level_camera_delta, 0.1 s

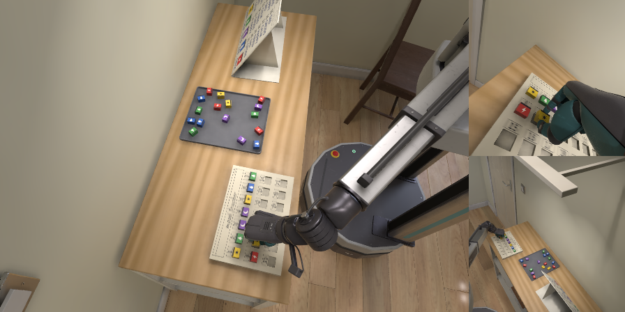R 73 805 187, 1 100 2, -95 0 32, 0, tips 15 33 121, 16 63 122, 7 32 70, -8 28 64, -17 30 56. Base. Camera 855, 1 87 49, 100 -1 0

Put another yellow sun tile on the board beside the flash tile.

R500504499500499501500t501514495i502487496m500500500r500500498l501500501
